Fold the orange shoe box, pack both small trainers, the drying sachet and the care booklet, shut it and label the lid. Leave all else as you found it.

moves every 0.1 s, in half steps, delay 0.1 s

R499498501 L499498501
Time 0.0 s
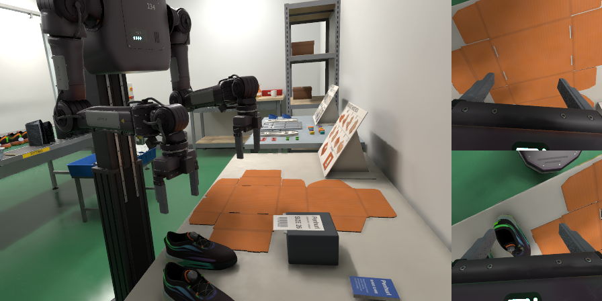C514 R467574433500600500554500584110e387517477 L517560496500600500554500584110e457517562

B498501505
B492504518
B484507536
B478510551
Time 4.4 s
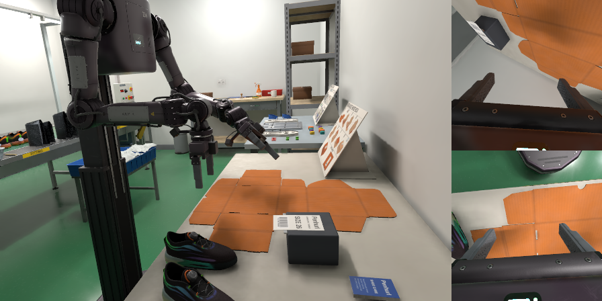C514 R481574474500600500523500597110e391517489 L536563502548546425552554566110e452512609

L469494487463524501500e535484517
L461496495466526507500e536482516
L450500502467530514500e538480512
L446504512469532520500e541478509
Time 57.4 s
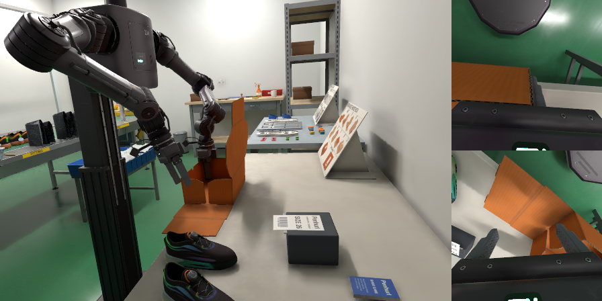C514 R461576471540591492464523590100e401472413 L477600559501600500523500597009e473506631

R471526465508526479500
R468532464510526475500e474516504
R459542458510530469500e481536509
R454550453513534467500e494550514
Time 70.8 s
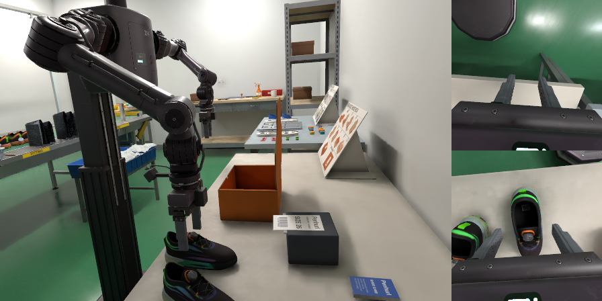C514 R475592413499600500522500598086e416477417 L477568622500600500523500597040e439456671

R496524501
R497510503 L496498501
R499502501
hold
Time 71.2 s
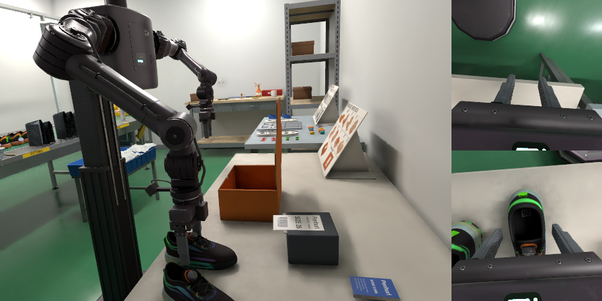C514 R474597413499600500521500598086e417479417 L476568622500600500523500597040e439456671

R499498499500500500460
R497498500501500499460
R499498501501500499460
hold
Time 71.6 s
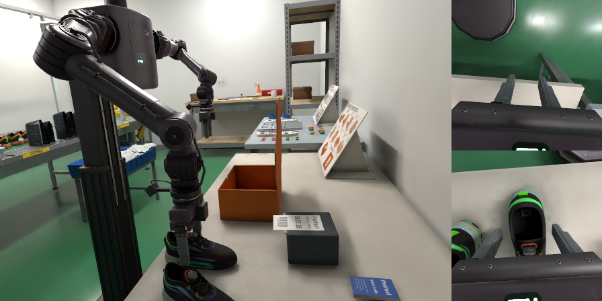C514 R474597413500600500521500598086e417479417 L476568622500600500523500597040e439456671

hold
R499498501500500500466
hold
R497500500
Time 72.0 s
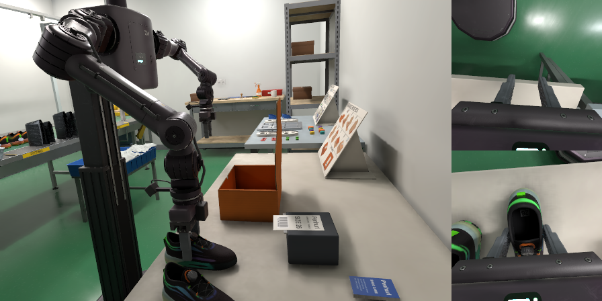C514 R474597413500600500521500598051e417479417 L476568622500600500523500597040e439456671

R497498500
R497488500
R499472501
R500446500
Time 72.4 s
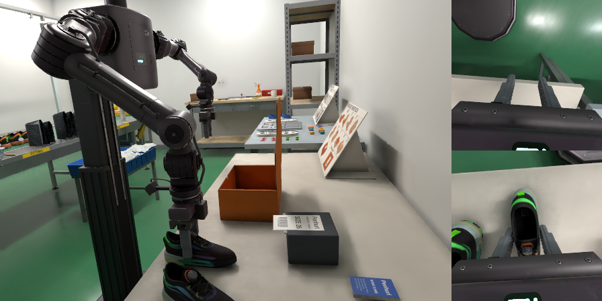C514 R474594413500600500521500598042e416478416 L476568622500600500523500597040e439456671

R499426501
R499414501
R499412501500500500495
R499412501
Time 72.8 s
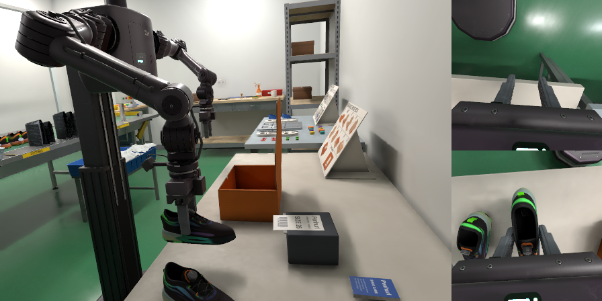C514 R474577413500600500521500598041e410471414 L476568622500600500523500597040e439456671

R499418501
R499448501
hold
hold
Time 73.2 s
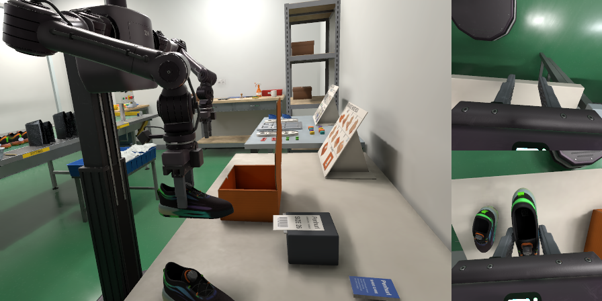C514 R474565413500600500521500598041e406467413 L476568622500600500523500597040e439456671

hold
R497498500
hold
hold
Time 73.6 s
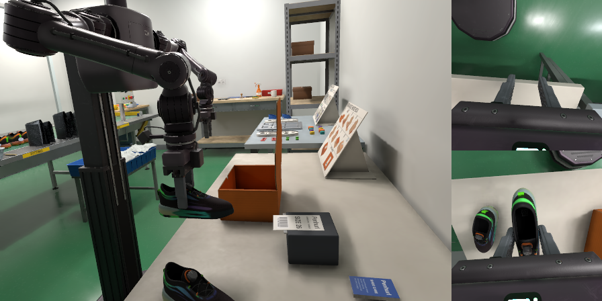C514 R474566413500600500521500598040e406467413 L476568622500600500523500597040e439456671

R499498501
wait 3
L498498504
R497498500
L498500504
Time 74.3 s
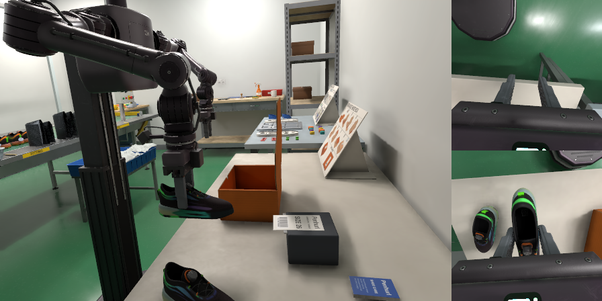C514 R474566413500600500521500598040e406467413 L476568622500600500523500597040e438456671

hold
hold
R511496503494474497500
R525494510490450495500
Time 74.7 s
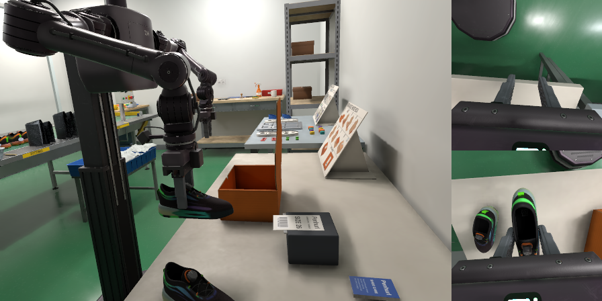C514 R474566413500600500518500598040e407467413 L476568623500600500523500597040e438456671

R531494513489442494500
R531496513490442492500e514494501
R529496511490442492500
R529494511490442492500
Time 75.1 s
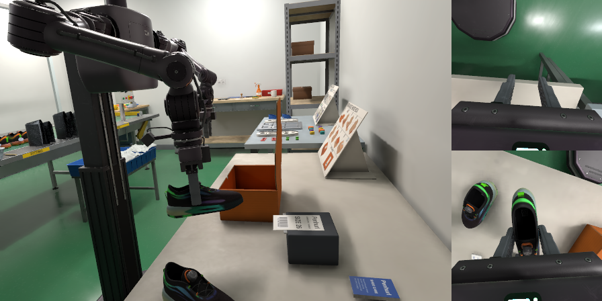C514 R481565415506600493474508596040e409467413 L476568623500600500523500597040e438456671

R528496513489442494500
R529494511489442494500
R528494513490442492500
R529494514490442492500
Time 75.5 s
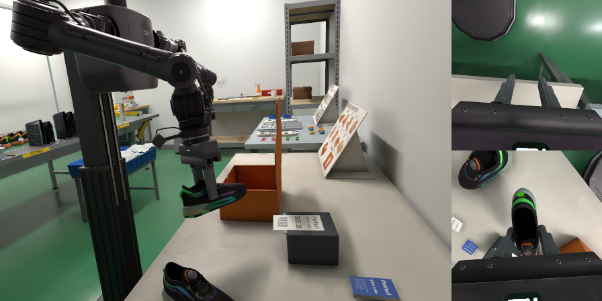C514 R488564418515598491436517575040e410467413 L476568623500600500523500597040e438456671

R529496514490442492500
R530496516490444492500
R531496523492450494500
R532496536493456495500
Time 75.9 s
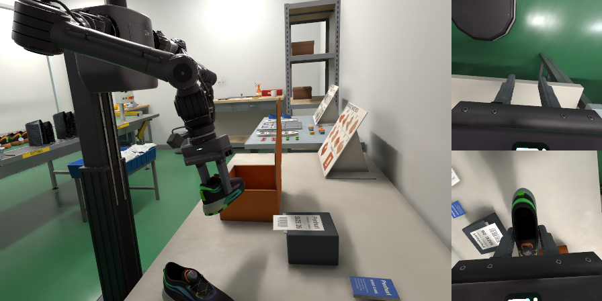C514 R495564421524597492412525540040e412467413 L476568623500600500523500597040e438456671

R537498558494472497500e539504508
R540500583497486497500e556510514
R542500594e567514520
R542502600
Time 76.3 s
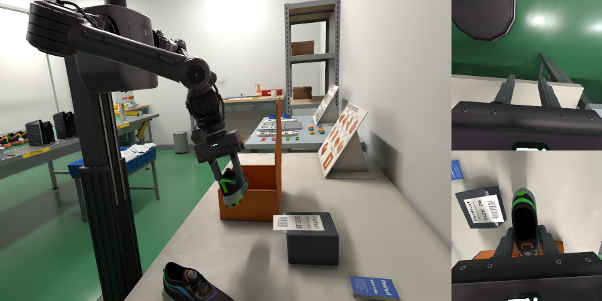C514 R503564433527596494407528522040e419468415 L476568623500600500523500597040e438456671

R543500601500500500500
R541502601
R543502601
R542502600
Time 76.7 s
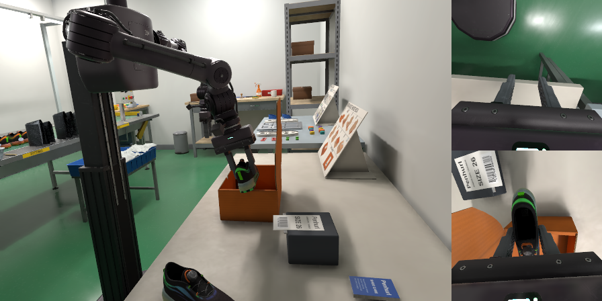C514 R514565458527596494406528521040e438474424 L476568623500600500523500597040e438456671

R542504597e577512557
R538512590
R531530572
R520552552
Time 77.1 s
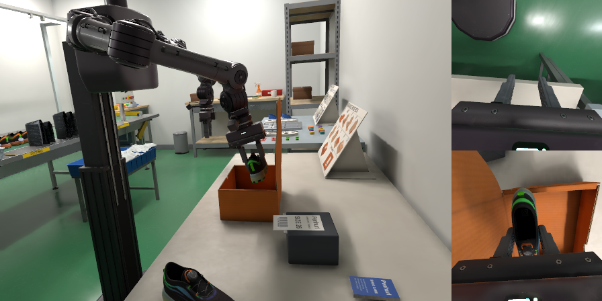C514 R523568479527596494406528521040e453478437 L476568623500600500523500597040e438456671

R511574527
R505588509
R499584499
R497568497
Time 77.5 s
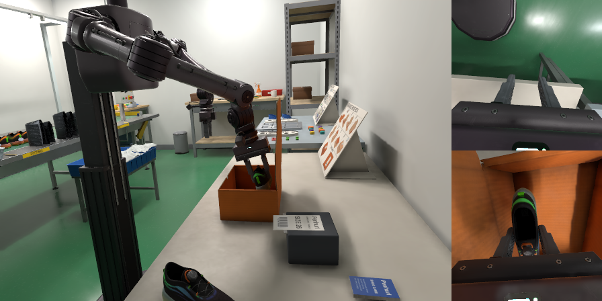C514 R526585484527596494406527522040e456487445 L476568623500600500523500597040e438456671

R497546497
R496526498500500500527 L497498500
R497510497
hold
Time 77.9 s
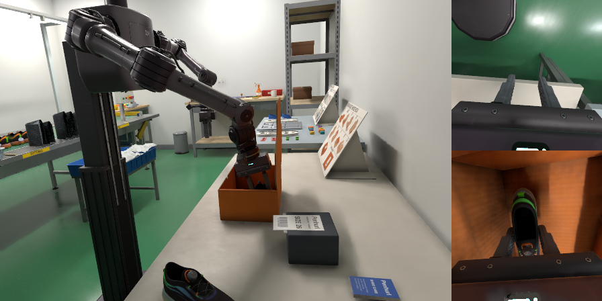C514 R526594484527596494406528521040e456490447 L476568623500600500523500597040e438456671

hold
hold
hold
hold
